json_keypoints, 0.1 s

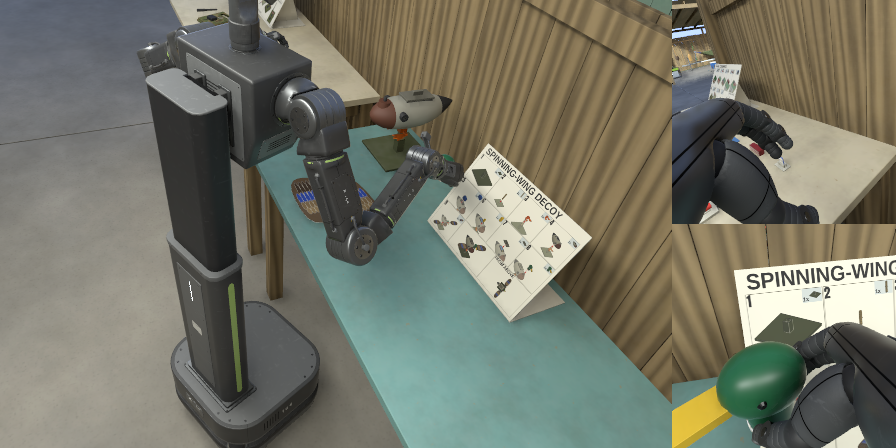R 507 -315 1011, 51 43 -74, 64 -77 -1, 30, tips 12 12 105, 21 56 106, 7 55 105, -9 36 47, -18 35 43. L 545 428 1086, 58 -22 -79, -66 -69 -29, 50, tips 12 -7 104, 20 -70 105, 6 -70 105, -8 -34 55, -18 -33 50. Base. Camera -621 -886 1888, 56 48 -67, 70 -71 8
{"right": {"points": [445.1, -367.1, 1099.7, 490.5, -295.9, 1010.8, 522.7, -334.6, 1010.5], "thumb": [12.1, 12.4, 104.6], "index": [20.5, 55.6, 105.6], "middle": [6.7, 55.1, 105.2], "ring": [-8.6, 35.7, 47.2], "little": [-18.2, 34.7, 42.7]}, "left": {"points": [475.9, 454.3, 1180.9, 521.7, 404.0, 1076.0, 568.2, 452.3, 1096.5], "thumb": [12.3, -7.5, 104.0], "index": [19.9, -70.1, 105.2], "middle": [5.7, -70.4, 105.5], "ring": [-8.3, -34.0, 55.3], "little": [-17.9, -33.1, 49.9]}, "base": [0.0, 0.0, 0.000]}

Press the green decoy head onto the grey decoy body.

{"right": {"points": [481.0, -321.8, 1116.9, 518.5, -247.8, 1028.4, 545.4, -270.5, 1027.8], "thumb": [15.1, 41.4, 96.7], "index": [18.4, 40.9, 100.5], "middle": [5.2, 40.7, 98.2], "ring": [-8.9, 35.2, 46.9], "little": [-17.8, 34.7, 43.1]}, "left": {"points": [476.2, 454.6, 1180.7, 521.9, 404.3, 1075.8, 568.4, 452.6, 1096.3], "thumb": [12.4, -7.5, 104.0], "index": [19.5, -70.2, 104.9], "ring": [-8.3, -34.2, 55.5], "little": [-17.7, -33.1, 50.0]}, "base": [0.1, 0.1, 0.000]}
